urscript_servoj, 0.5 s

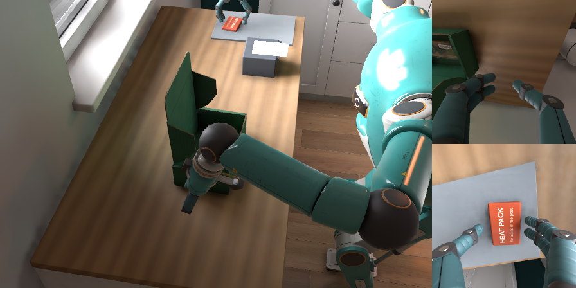R joints 108 81 -97 50 112 -78 -1, 578 -561 37, 0 0 -100, 99 -16 0, 70, tips 0 -44 146, 12 43 147, -12 43 147. L joints 97 103 -62 104 106 -69 -68, 536 378 152, 32 -20 -93, 11 98 -17, 29, tips 0 24 145, 12 -22 146, -12 -23 146. Torso joints 365. Base. Camera 363 1001 951, 13 -70 -71, -99 -17 -1
servoj([1.8885, 1.4190, -1.6868, 0.8785, 1.9574, -1.3682, -0.0126]) # right
rq_move(113) # right
set_thumb([0.000, -0.044, 0.146]) # right
set_index([0.012, 0.043, 0.147]) # right
set_middle([-0.012, 0.043, 0.147]) # right
servoj([1.6887, 1.8012, -1.0815, 1.8238, 1.8552, -1.2054, -1.1881]) # left
rq_move(196) # left
set_thumb([0.000, 0.024, 0.145]) # left
set_index([0.012, -0.022, 0.146]) # left
set_middle([-0.012, -0.023, 0.146]) # left
set_torso([0.365])
set_base([0.000, 0.000, 0.0000])

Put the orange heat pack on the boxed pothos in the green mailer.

servoj([1.8654, 1.4127, -1.6824, 0.8768, 1.9609, -1.3489, -0.0056]) # right
rq_move(127) # right
set_thumb([0.000, -0.039, 0.146]) # right
set_index([0.012, 0.038, 0.147]) # right
set_middle([-0.012, 0.038, 0.147]) # right
rq_move(194) # left
set_index([0.012, -0.023, 0.146]) # left
set_base([0.000, 0.000, -0.0001])
